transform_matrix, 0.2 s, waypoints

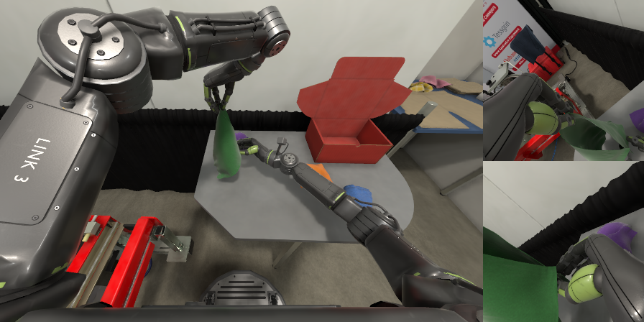R 583 25 898, -7 99 -13, 100 7 0, 12, tips 15 36 123, 21 61 125, 4 64 125, -13 61 122, -28 63 109. L 555 64 1108, 2 13 -99, -20 -97 -13, 0, tips 17 -38 126, 21 -52 126, 4 -50 126, -12 -47 121, -28 -49 109. Base. Head 0 48. Camera 103 -1 1359, 67 0 -74, 0 -100 0
right matrix: -0.007 0.998 -0.069 0.583 0.129 0.069 0.989 0.025 0.992 -0.002 -0.130 0.898; gripper: 0.012; thumb: 0.015 0.036 0.123; index: 0.021 0.061 0.125; middle: 0.004 0.064 0.125; ring: -0.013 0.061 0.122; little: -0.028 0.063 0.109
left matrix: 0.979 -0.204 0.023 0.555 -0.205 -0.970 0.129 0.064 -0.004 -0.131 -0.991 1.108; gripper: 0.000; thumb: 0.017 -0.038 0.126; index: 0.021 -0.052 0.126; middle: 0.004 -0.050 0.126; ring: -0.012 -0.047 0.121; little: -0.028 -0.049 0.109
base: 0.000 0.000 0.000
head: -0.001 0.837

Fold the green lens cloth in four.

right matrix: -0.007 0.998 -0.069 0.583 0.129 0.069 0.989 0.026 0.992 -0.002 -0.130 0.898; gripper: 0.013; thumb: 0.015 0.037 0.123; index: 0.021 0.062 0.125; middle: 0.004 0.063 0.125; ring: -0.013 0.059 0.122; little: -0.028 0.060 0.109
left thumb: 0.017 -0.060 0.118; index: 0.020 -0.040 0.122; middle: 0.005 -0.045 0.123; ring: -0.012 -0.048 0.121
